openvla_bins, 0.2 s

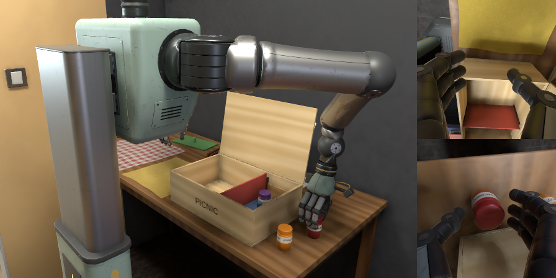R 333 247 1070, -14 97 19, -72 3 -70, 61, tips 0 -40 145, 23 39 146, 0 38 146, -23 39 147. L -133 -3 1332, 0 95 32, 73 -22 65, 59, tips 0 40 145, 23 -37 147, 0 -37 147, -23 -38 146. Base. Camera 1437, 0 -95 -32

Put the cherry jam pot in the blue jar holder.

128 128 128 128 128 128 120 128 130 128 128 126 128 128 127 128 128 126 128 128 128 128 128 128 128 121 128 128 128 128 128 128 128 128 128 128 128 128 128 128 128
